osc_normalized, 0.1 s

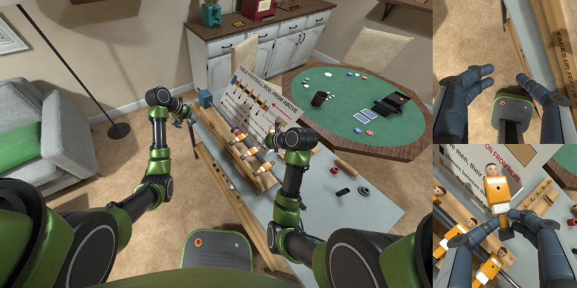R 545 -244 951, 54 -30 -79, -11 -95 29, 13, tips 0 -16 144, 12 13 146, -12 17 146. L 639 202 939, 25 6 -97, 11 -99 -4, 34, tips 0 26 145, 12 -25 146, -12 -25 146. Base. Camera 106 5 1543, 57 4 -82, 6 -100 0

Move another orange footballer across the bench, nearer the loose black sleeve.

[0.000, 0.000, 0.000, 0.000, 0.000, 0.000, 0.99, 0.000, -0.007, 0.005, 0.000, 0.000, 0.000, 0.000, -0.006, -0.006, 0.000, -0.002, 0.000, 0.000, 0.000, 0.000, 0.46, 0.000, 0.000, 0.000, 0.000, 0.000, 0.000, 0.000, 0.000, 0.000, 0.000, 0.012, -0.017]
